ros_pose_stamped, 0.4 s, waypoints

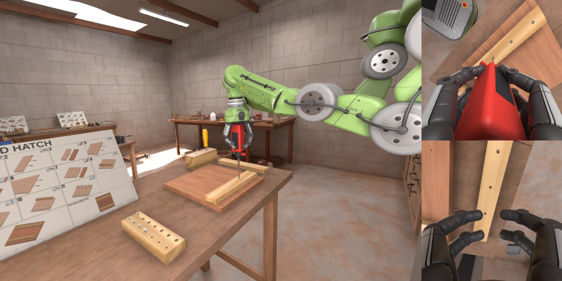R 598 -245 108, 0 0 -100, 0 -100 0, 24, tips 18 -20 130, 18 20 131, -18 20 131, -18 -20 131. L 538 5 180, -2 -2 -100, 85 53 -3, 18, tips 20 16 144, 18 -18 145, -18 -17 145, -18 18 145. Base. Camera 288 699 364, 46 -86 -21, -89 -46 -6
right_pose: {position: {x: 0.5984, y: -0.2446, z: 0.1084}, orientation: {x: -1.000, y: -0.002, z: -0.002, w: 0.001}}
right_gripper: {position: 0.0238}
right_thumb: {thumb_x: 0.0184, thumb_y: -0.0199, thumb_z: 0.1304}
right_index: {index_x: 0.0184, index_y: 0.0199, index_z: 0.1307}
right_middle: {middle_x: -0.0184, middle_y: 0.0201, middle_z: 0.1310}
right_ring: {ring_x: -0.0184, ring_y: -0.0200, ring_z: 0.1306}
left_pose: {position: {x: 0.5381, y: 0.0052, z: 0.1805}, orientation: {x: -0.487, y: -0.873, z: 0.016, w: 0.004}}
left_gripper: {position: 0.0180}
left_thumb: {thumb_x: 0.0205, thumb_y: 0.0161, thumb_z: 0.1443}
left_index: {index_x: 0.0184, index_y: -0.0180, index_z: 0.1451}
left_middle: {middle_x: -0.0184, middle_y: -0.0167, middle_z: 0.1449}
left_ring: {ring_x: -0.0184, ring_y: 0.0176, ring_z: 0.1447}
base: {forward: 0.0000, left: 0.0000, turn_left: 0.000}

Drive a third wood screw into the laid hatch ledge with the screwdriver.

right_pose: {position: {x: 0.5994, y: -0.2445, z: 0.1078}, orientation: {x: -1.000, y: -0.002, z: -0.001, w: 0.001}}
right_gripper: {position: 0.0241}
right_thumb: {thumb_x: 0.0184, thumb_y: -0.0198, thumb_z: 0.1309}
right_index: {index_x: 0.0184, index_y: 0.0205, index_z: 0.1308}
right_middle: {middle_x: -0.0184, middle_y: 0.0202, middle_z: 0.1309}
right_ring: {ring_x: -0.0184, ring_y: -0.0197, ring_z: 0.1305}
left_pose: {position: {x: 0.5403, y: 0.0045, z: 0.1845}, orientation: {x: -0.487, y: -0.873, z: 0.015, w: 0.005}}
left_gripper: {position: 0.0030}
left_thumb: {thumb_x: 0.0176, thumb_y: -0.0139, thumb_z: 0.1272}
left_index: {index_x: 0.0174, index_y: 0.0262, index_z: 0.1172}
left_middle: {middle_x: -0.0194, middle_y: 0.0263, middle_z: 0.1159}
left_ring: {ring_x: -0.0194, ring_y: -0.0244, ring_z: 0.1178}
base: {forward: -0.0001, left: 0.0000, turn_left: 0.000}
